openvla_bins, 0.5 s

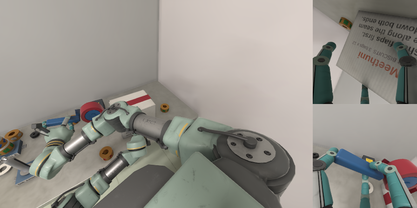R -449 81 580, -38 -51 77, 92 -14 37, 65, tips 0 -76 146, 10 16 147, -22 14 149. L -79 94 717, 1 -39 92, -58 75 32, 142, tips 0 82 147, 71 -41 146, -71 -41 147. Base. Head -41 43. Camera 1483, 0 -73 -69

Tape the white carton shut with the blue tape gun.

144 101 115 110 106 153 89 128 128 128 128 128 128 129 129 128 128 128 128 128 128 128 239 128 128 128 128 128 128 128 128 128 128 128 128 128 128
